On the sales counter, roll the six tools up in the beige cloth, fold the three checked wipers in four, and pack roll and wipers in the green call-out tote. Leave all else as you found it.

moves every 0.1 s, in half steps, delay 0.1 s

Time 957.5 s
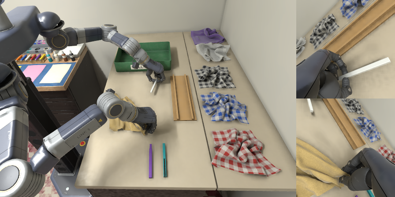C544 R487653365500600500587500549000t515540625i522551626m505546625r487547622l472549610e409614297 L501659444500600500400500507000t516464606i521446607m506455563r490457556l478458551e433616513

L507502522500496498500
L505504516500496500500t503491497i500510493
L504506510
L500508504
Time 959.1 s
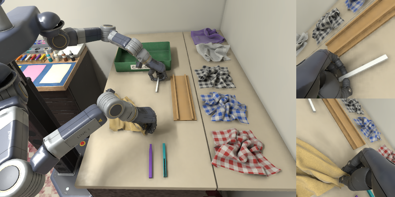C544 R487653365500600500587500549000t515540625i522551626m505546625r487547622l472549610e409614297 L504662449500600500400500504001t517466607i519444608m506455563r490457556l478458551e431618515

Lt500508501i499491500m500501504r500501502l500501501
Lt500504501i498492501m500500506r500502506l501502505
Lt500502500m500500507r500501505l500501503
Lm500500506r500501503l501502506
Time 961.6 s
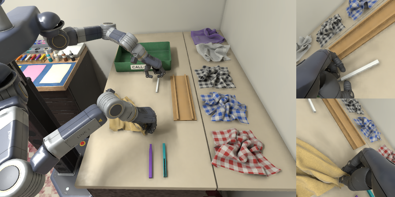C544 R487653365500600500587500549000t515540625i522551626m505546625r487547622l472549610e409614297 L497652443501600499400501502012t517472607i518434608m506457574r490460566l478461559e434613513

L455484464500498500500
L455484464500496502500
L457484464
L455484464500498500500
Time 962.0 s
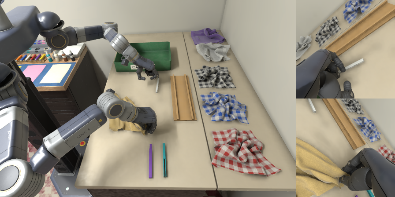C544 R487653365500600500587500549000t515540625i522551626m505546625r487547622l472549610e409614297 L489649436500600499400500500012t517472607i518434608m506457574r490460566l478461559e437612510

L455484464500496500500e521488473
L457484464e523482467
L457486466502498500500
L461486470500496500500
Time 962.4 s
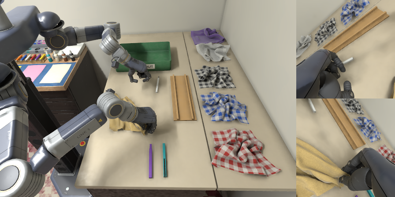C544 R487653365500600500587500549000t515540625i522551626m505546625r487547622l472549610e409614297 L479646428500600499400500497012t517472607i518434608m506457574r490460566l478461559e441610504

L469488475
L479492483
L484494491
hold
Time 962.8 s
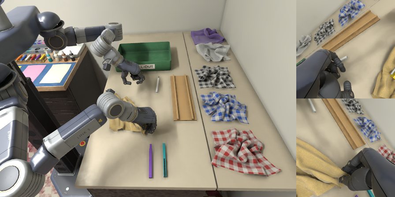C544 R487653365500600500587500549000t515540625i522551626m505546625r487547622l472549610e409614297 L472643422501600500400501496012t517472607i518434608m506457574r490460566l478461559e445609498

L496498500
L498500500
hold
hold
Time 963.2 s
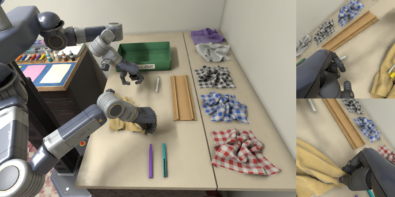C544 R487653365500600500587500549000t515540625i522551626m505546625r487547622l472549610e409614297 L472643421500600500400500496012t517472607i518434608m506457574r490460566l478461559e445609498

hold
Lt500500499
L498498502500498500500t501501502i499498504m500500502
Lt501509510i499488513m499499515r500502507l501501503
L498498500500500500500t502521517i500473517m498482538r499495532l502503517
Lt501533515i502465512m498450548r495466553l498485542
Lt499531507i504476505m499441535r497442548l493450545
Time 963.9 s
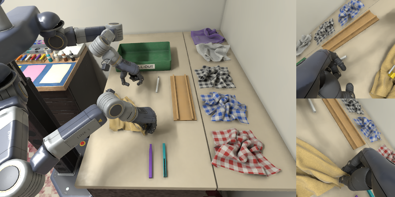C544 R487653365500600500587500549000t515540625i522551626m505547625r487547622l472549610e409614297 L472643421500600500400500495027t518480616i516422621m506456590r490462575l480463564e445609497

Lt497520500m500460515r499442525l492437527
Lt497509498i503496499m500479500r501467505
Lm500491499r501484498l499476493
Lr500491498l500490495
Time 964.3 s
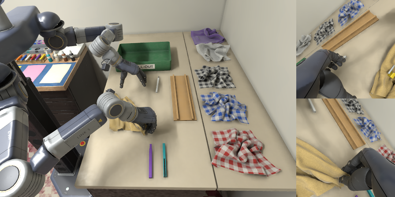C544 R487653365500600500587500549000t515540625i522551626m505547625r487547622l472549610e409614297 L472643421500600500400500495096t516511623i521396625m504399626r488401623l472403606e445609497

Lr500494499
hold
L498500502
hold
hold
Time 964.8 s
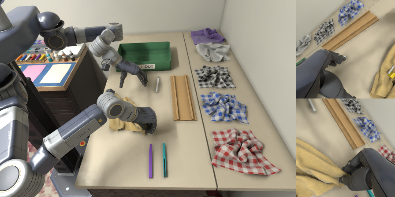C544 R487653365500600500587500549000t515540625i522551626m505547625r487547622l472549610e409614297 L472643421500600500400500495096t516512623i521394624m504394625r488393622l472395602e445609497

hold
hold
hold
hold
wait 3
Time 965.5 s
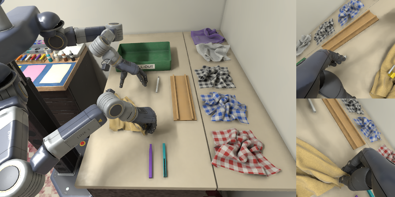C544 R487653365500600500587500549000t515540625i522551626m505547626r487547622l472549610e409614297 L472643421500600500400500495096t516512623i521394624m504394625r488393622l472395602e445609497

hold
hold
hold
hold
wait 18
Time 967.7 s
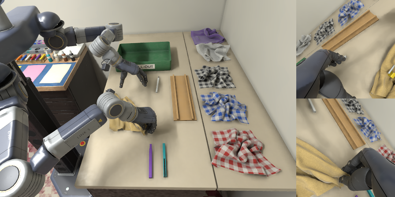C544 R487653365500600500587500549000t515540625i522552626m505547626r487547622l472549610e409614297 L472643421500600500400500495096t516512623i521394624m504394625r488393622l472395602e445609497

hold
hold
hold
hold
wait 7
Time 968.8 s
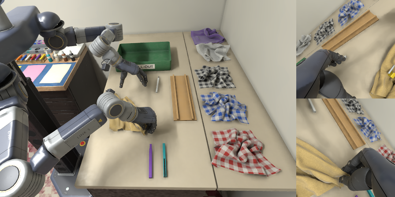C544 R487653365500600500587500549000t515540625i522552626m505547626r487547622l472549610e409614297 L472643421500600500400500495096t516512623i521394624m504394625r488393622l472395602e445609497

hold
hold
hold
hold
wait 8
